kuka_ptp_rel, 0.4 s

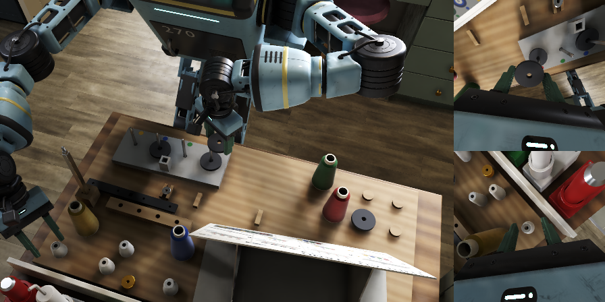R joints 111 17 -85 40 103 -63 -41, 739 -136 76, 25 43 -86, 86 -51 0, 48. L joints 139 42 -105 125 102 -80 47, 403 159 146, -1 -1 -100, -53 -85 1, 57. Torso joints 385. Base. Camera 985 360 966, -56 -17 -81, -30 95 0

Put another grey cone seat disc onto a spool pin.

R: PTP_REL {A1 0.10, A2 0.03, A3 -0.01, A4 0.10, A5 -0.02, A6 -0.03, A7 0.10}
L: PTP_REL {A1 -2.09, A2 -14.17, A3 1.92, A4 -5.34, A5 0.17, A6 2.20, A7 3.77}
L: GRIP(46.7)
